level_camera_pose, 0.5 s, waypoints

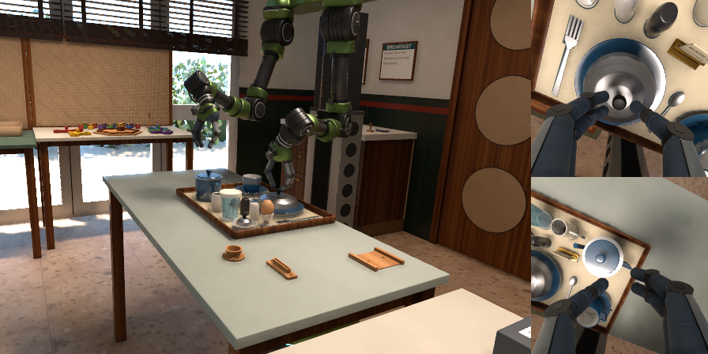R -217 239 1543, -8 99 -14, -86 1 51, 30, tips 0 -24 145, 12 23 147, -12 23 147. L 63 350 1402, 1 100 -1, -80 1 60, 28, tips 0 23 146, 12 -22 146, -12 -22 147. Base. Camera 448, 1 23 97, 100 -5 0
R446560636492599486414501551030t500500500i500500500m500500500 L516588600501600499420501560028t500500500i500500500m500500500 B500500500

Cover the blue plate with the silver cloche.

R443558661478594474423500564030t500501500 L525569584495599488410501544029t500501499m500499500
